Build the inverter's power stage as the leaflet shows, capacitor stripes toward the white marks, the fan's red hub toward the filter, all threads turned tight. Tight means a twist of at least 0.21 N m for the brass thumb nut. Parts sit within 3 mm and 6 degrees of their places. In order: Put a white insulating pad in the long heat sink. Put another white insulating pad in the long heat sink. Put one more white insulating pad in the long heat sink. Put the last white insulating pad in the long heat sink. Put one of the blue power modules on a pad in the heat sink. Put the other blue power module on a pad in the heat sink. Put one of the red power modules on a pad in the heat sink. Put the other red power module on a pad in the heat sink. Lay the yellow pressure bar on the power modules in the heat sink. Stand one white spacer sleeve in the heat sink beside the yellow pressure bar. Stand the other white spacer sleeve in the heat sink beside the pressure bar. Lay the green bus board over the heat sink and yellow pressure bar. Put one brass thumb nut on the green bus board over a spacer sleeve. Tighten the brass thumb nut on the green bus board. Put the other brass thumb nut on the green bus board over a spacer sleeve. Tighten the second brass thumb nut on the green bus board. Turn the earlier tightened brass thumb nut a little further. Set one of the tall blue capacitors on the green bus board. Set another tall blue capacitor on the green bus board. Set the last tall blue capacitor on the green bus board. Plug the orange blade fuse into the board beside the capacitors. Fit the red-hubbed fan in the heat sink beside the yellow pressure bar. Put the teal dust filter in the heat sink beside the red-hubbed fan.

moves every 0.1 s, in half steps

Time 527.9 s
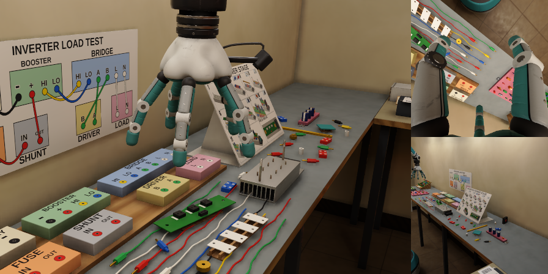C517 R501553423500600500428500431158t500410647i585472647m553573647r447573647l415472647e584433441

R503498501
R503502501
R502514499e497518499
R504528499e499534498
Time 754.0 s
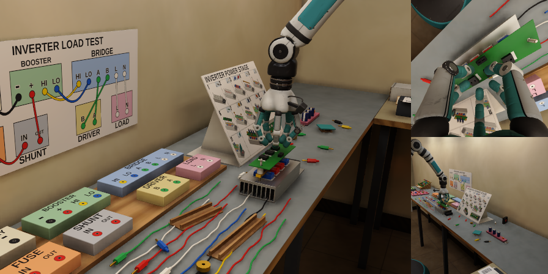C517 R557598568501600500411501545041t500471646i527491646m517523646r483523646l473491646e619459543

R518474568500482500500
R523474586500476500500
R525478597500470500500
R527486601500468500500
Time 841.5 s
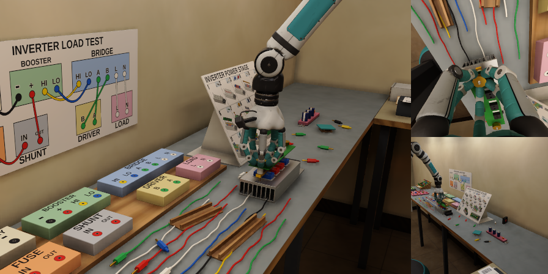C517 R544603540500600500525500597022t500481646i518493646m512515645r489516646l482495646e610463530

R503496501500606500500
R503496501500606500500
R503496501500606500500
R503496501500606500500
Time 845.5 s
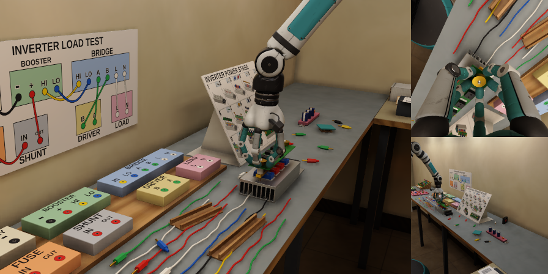C517 R544603540500600500421500561033t500475647i523492647m515520646r486520647l477492647e610463530

R503498501500396500500
R503498501500396500500
R503498501500396500500
R502498499500404500500
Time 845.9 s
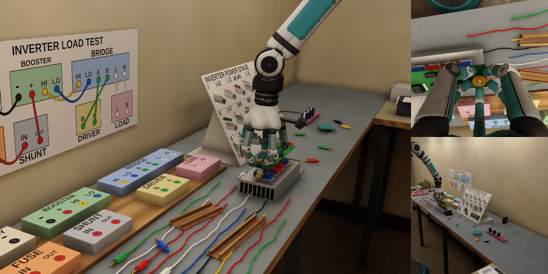C517 R544603540500600500401500488033t500475647i523492647m515520646r486520647l477492647e610463530

R502498499500440500500
R503498501500478500500
R503498501500496500500
hold
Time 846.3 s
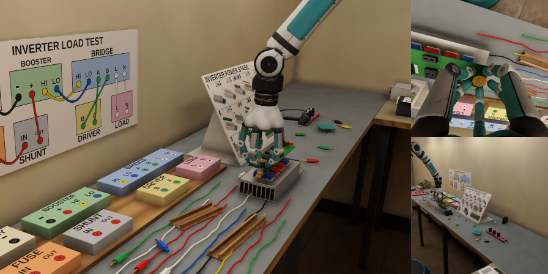C517 R544603540500600500408500461033t500475647i523492647m515520646r486520647l477492647e610463530

Rt500502500i499501500m499499500r501499500l502500500
Rt500505500i495502500m497497500r503496500l505501500
R504496500500502500500t500505500l505502500
R504496500500504500500t500506500i495502500m497496500r503496500l505502500
R503498501500506500500t500500499i496502500m497496500r503496500l504502500
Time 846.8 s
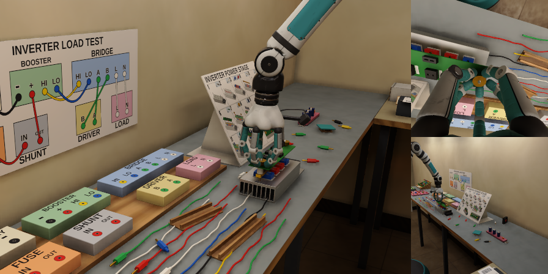C517 R544603540500600500407500463025t500479647i519494647m512517647r488517647l481494647e610463530

R503498501500510500500t500502499i498501499m500499500r501498499l502501499
R503498501500516500500t500507496i492503495m496495496r504493495l508502495
R503500501500536500500t500512495i486505492m492490493r507488492l514504492
R503498501501556502500t500513493i484506490m490487491r509485490l517504490
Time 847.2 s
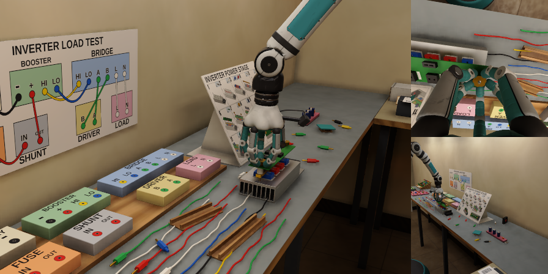C517 R544603540500600500403500477022t500481646i518493646m512515646r490516646l482495646e610463530

R502496499501564502500t500512494l516503491
R502496499500566500500i485508491m490489492r506484491l516502491
R501496502500568500500l517501491
R503496501500564500500i486509491
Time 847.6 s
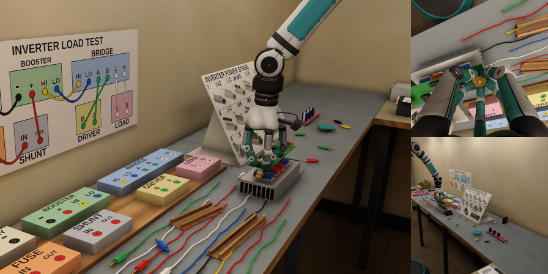C517 R544603540500600500402500519021t500481646i517492646m512514646r491517646l482496646e610463530

R503496501498548501500
R503496501498532501500i486510491m489490492r505483491l517500491
R502496499501524502500
R502496499501522502500
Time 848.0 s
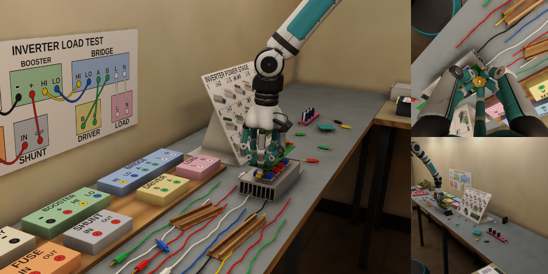C517 R544603540500600500414500551021t500481646i517493646m511515646r491516646l482495646e610463530

R503496501500524500500
R503496501500524500500i486510491r504483491l517500491
R503496501500522500500
R503496501500522500500
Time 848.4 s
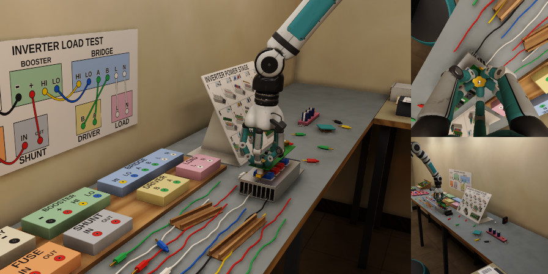C517 R544603540500600500424500565021t500481646i517493646m511515646r490516646l482495646e610463530

R503496501500524500500
R503496501500524500500
R503496501501522502500
R503496501501526502500i487511491m489490492r504482491l517499491
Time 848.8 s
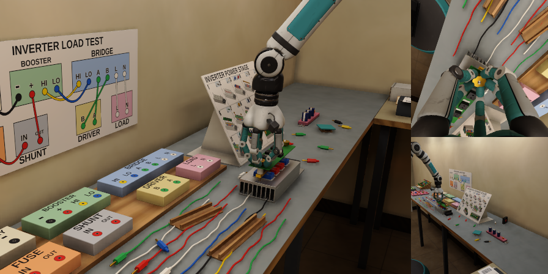C517 R544603540500600500436500577021t500481646i517493646m511515646r490516646l482495646e610463530

R503496501500542500500
R503496501498558501500
R503496501498566501500
R503496501500568500500
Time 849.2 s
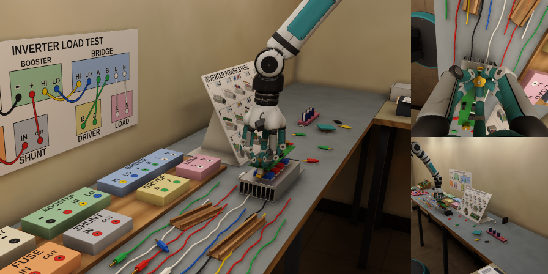C517 R544603540500600500469500595021t500481646i517494646m511515646r490516646l482495646e610463530

R502496499500568500500
R502496499501564502500
R503496501501550502500
R503496501500534500500i487512491r504481490l518499491
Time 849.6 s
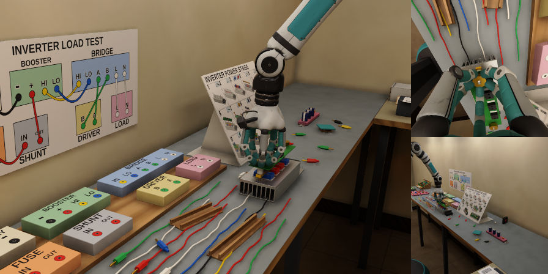C517 R544603540500600500513500599021t500481646i517493646m511514646r490516646l482495646e610463530

R502496499500526500500
R501496502500522500500i487514491m487491492r507485491l518496491
R501496502500522500500t500510495m486492491r509487491
R501496502500522500500
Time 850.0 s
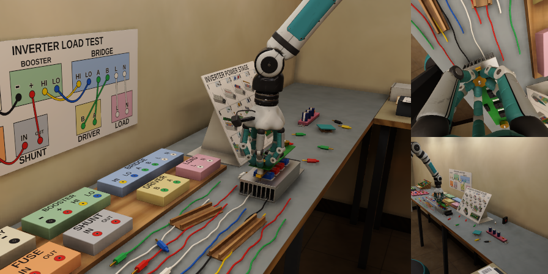C517 R544603540500600500529500596021t500482646i517492646m513514646r487513646l482497646e610463530

R503498501500500500500i488516491m484492492r509487491l519494491
hold
Rm483493491r509486491l519493491
hold
Rm483493491r510487491
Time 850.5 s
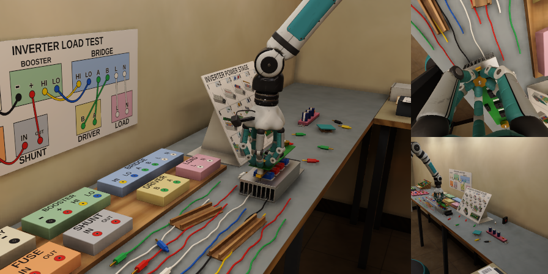C517 R544603540501600500528500596021t500482646i517491646m513514646r487513646l482496646e610463530

Rt500508496i487511491m487491492r509488492l517498492
Rt500504498i494505497m494497497r504495497l508498497
Rt500499500i500501500m501500500r499500500l500499500
Ri501501500m500501500l500499500
Ri501501500m500501500r499500500l500499500
Rt500500499i501501500r500501500l500499500
Rt500498499i502501499m501502499r499501499l499499499
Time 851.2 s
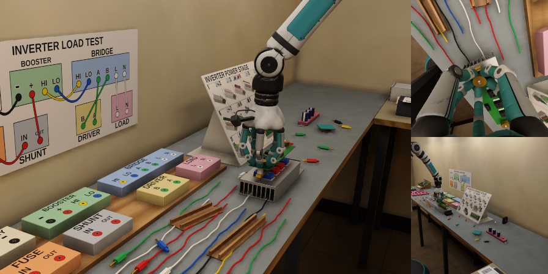C517 R544603540501600500529500596025t500480646i519490647m514515646r486515646l480496647e610463530

Rt500496499i504500499m502503499r498503499l496498499
Rt500496500i505500499m502503500r498503500
Rt500498501i503500501m500501501l497498500
Rt500499501i502501501m499501501r500502501
Rm499502501r501502501
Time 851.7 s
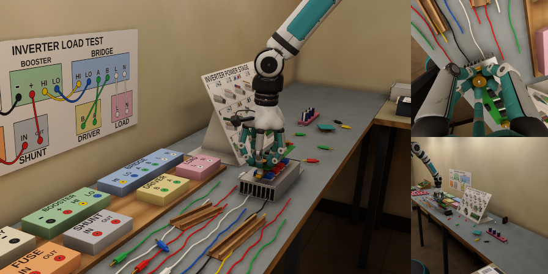C517 R544603540501600500529500596032t500476646i523491647m515519646r484519646l476493646e610463530

Rt500499500
Ri500501500r501501500l500499500
Rl500499501
Rt500499500i501500500m501501500r500501500l499499501
R503482501500498500500i501500500
R502460499500496500500
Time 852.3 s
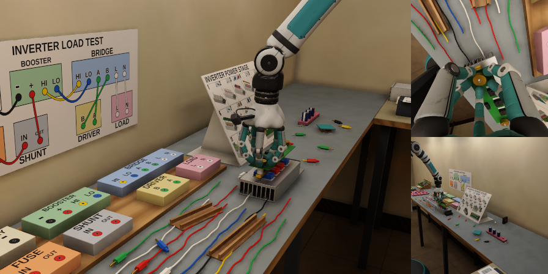C517 R544601540501600500528500596035t500475646i524492647m515520647r485520647l476492647e610463530

R504444488500480500500m500501500
R506438472500460500500
R508446454500446500500
R510460442500440500500
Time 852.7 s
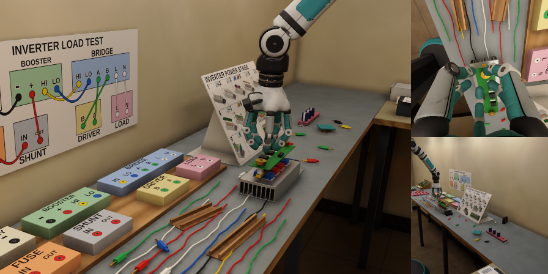C517 R545590534500600500503500600035t500474646i524492647m515521647r485520647l475492647e617456526

R513474439498436501500
R513482439498436501500
R512486442500436500500
R510488442500436500500
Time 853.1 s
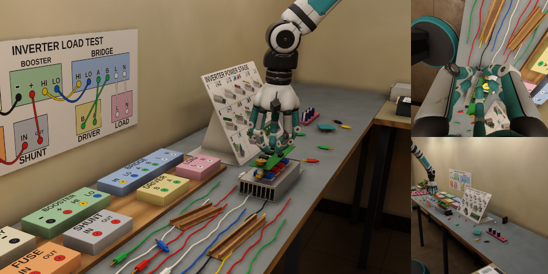C517 R547586519500600501451499587035t500474646i524492647m515521647r485520647l475492647e621453521

R510488442500438500500
R509488445500438500500
R506482448498436501500
R504478449497436499500
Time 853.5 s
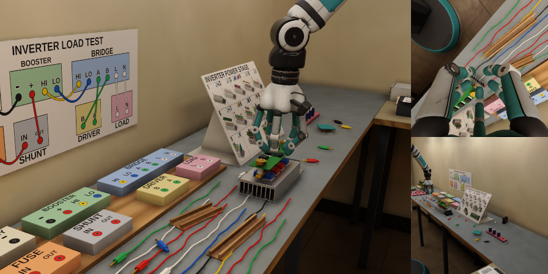C517 R548583509499600500420499560035t500474646i524492647m515521647r485520647l475492647e624452516

R501480448499438498500
R498488445500438500500
R500502444500436500500
R503516443500436500500
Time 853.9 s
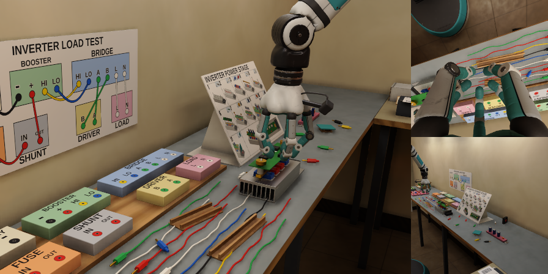C517 R548582495500600501400500510035t500474646i524492647m515521647r485520647l475492647e624452512

R505528442498436501500
R506536440498438501500
R508538443500444500500
R508534450500454500500
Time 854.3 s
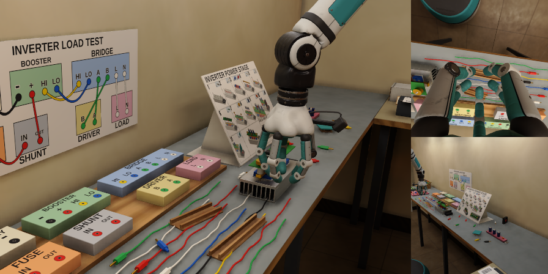C517 R549590483500600501406500466035t500474646i524492647m515521647r485520647l475492647e620456505

R507522467498472501500
R506508487498488501500
hold
hold
